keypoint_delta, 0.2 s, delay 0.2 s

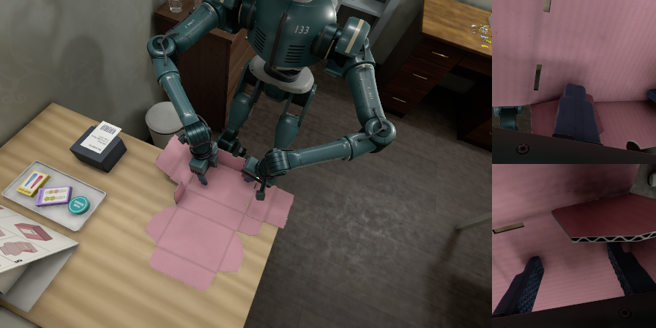R -36 816 425, 17 98 -7, 39 0 92, 70. L 102 806 406, -28 93 22, -88 -34 34, 0. Base. Camera 1632, 10 86 50, 99 -12 0

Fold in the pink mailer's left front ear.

R500511500499499500499500500 L546492467487499484494502480 B500500500
